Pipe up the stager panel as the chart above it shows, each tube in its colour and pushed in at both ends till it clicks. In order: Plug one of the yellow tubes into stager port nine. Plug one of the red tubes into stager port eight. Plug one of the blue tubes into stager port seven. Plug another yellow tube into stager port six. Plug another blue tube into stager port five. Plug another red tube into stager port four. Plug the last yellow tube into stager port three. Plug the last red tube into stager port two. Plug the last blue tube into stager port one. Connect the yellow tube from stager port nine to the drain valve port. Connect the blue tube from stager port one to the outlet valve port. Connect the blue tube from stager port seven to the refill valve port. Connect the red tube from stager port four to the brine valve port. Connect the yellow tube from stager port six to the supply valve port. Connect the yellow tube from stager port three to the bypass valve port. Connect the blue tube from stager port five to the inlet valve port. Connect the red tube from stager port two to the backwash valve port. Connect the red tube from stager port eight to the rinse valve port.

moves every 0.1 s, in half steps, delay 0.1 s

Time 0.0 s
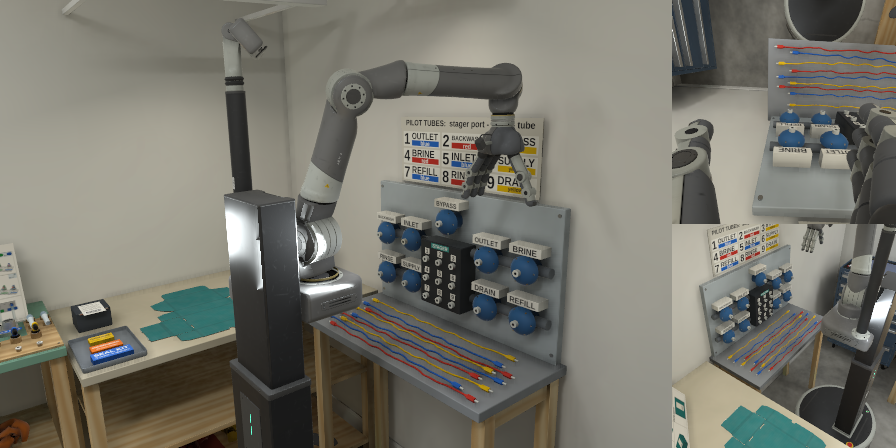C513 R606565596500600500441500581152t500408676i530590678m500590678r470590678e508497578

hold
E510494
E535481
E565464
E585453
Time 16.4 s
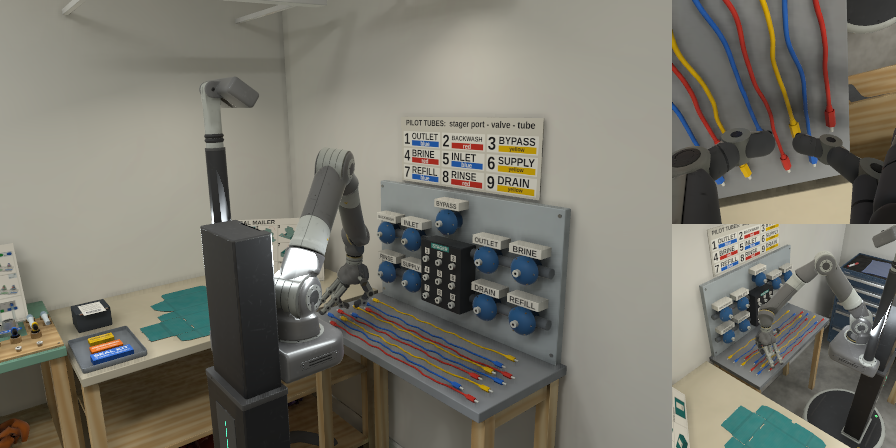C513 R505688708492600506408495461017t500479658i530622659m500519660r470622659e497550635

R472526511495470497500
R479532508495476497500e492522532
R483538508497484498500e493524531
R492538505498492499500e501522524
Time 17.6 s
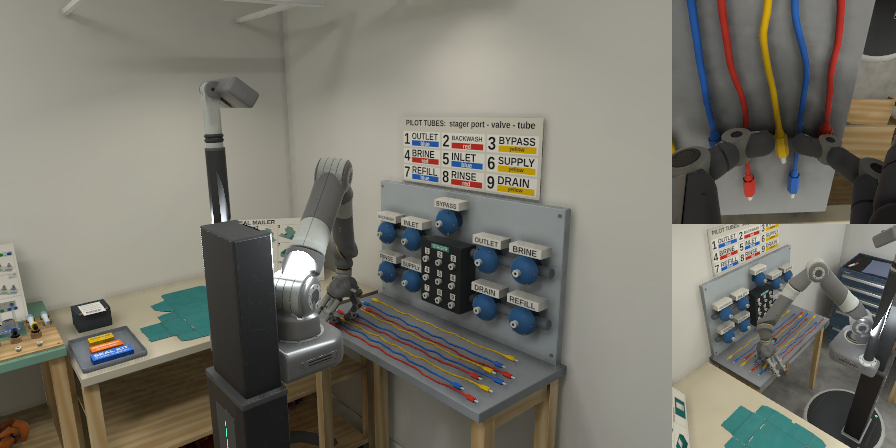C513 R498700707494600501418495444016t500479658i530622659m500519660r470622659e496556643

R520512479m500501501
R512514484
R507516493
Rm500501502
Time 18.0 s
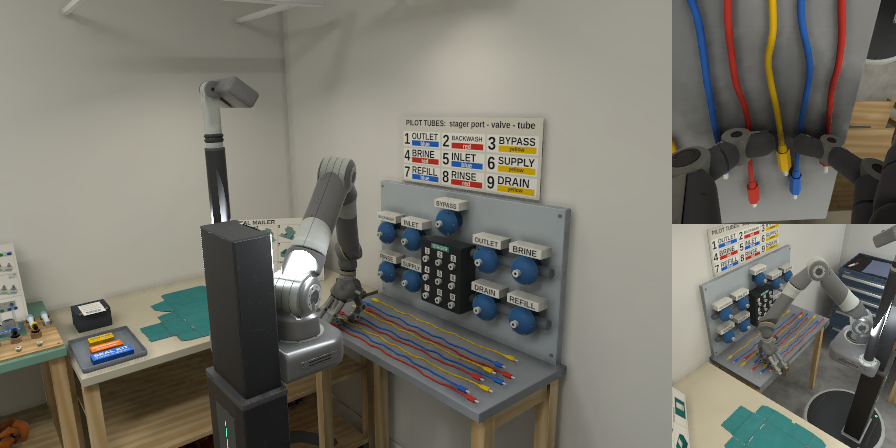C513 R501701704493600501418495443017t500479658i530622659m500519658r470622659e498555642

Rm500500503
Rm500500504
hold
hold
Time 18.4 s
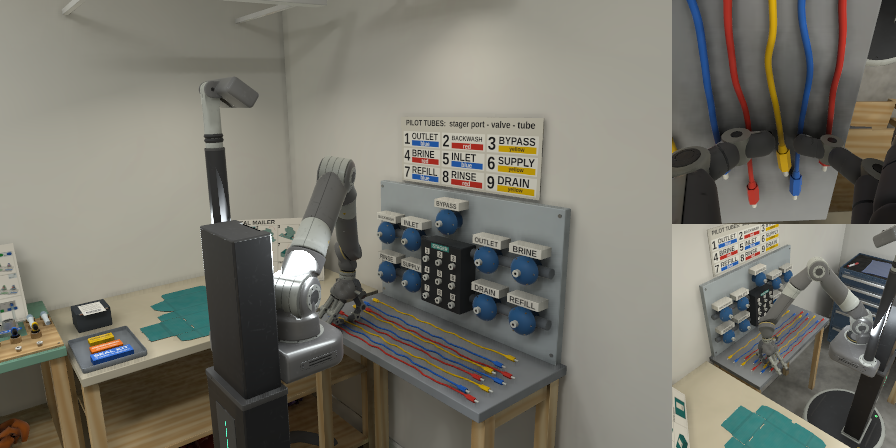C513 R501701704494600501418495443017t500479658i530622659m500519659r470622659e498555642

Rm500500505
Rt500500501
hold
hold
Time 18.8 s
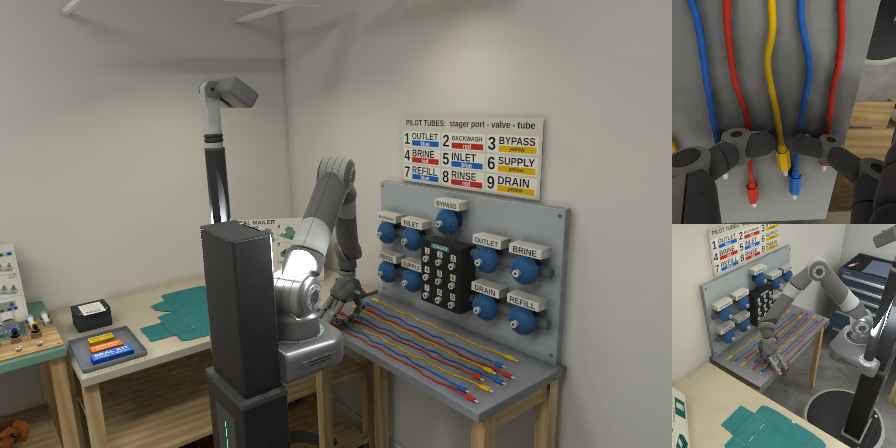C513 R500700704494600501418495443017t500478658i530622659m500519659r470622659e498555641

R504512498t500505500i500502498m500501502r500502498
R504508498m500501501
Rt500505500
Rt500505500
Rm500501501
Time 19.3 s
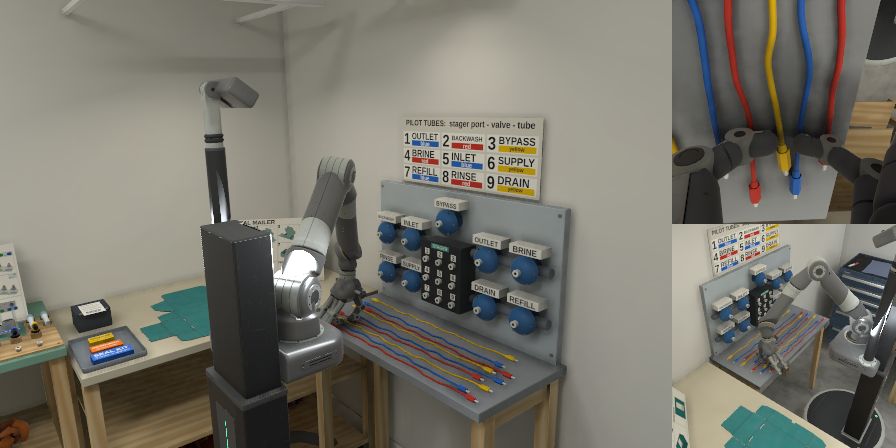C513 R501700704494600501418495444014t500482658i530622660m500519659r470622660e498555641

Rt500504499
Rt500504499
Rt500504499m500501501
hold
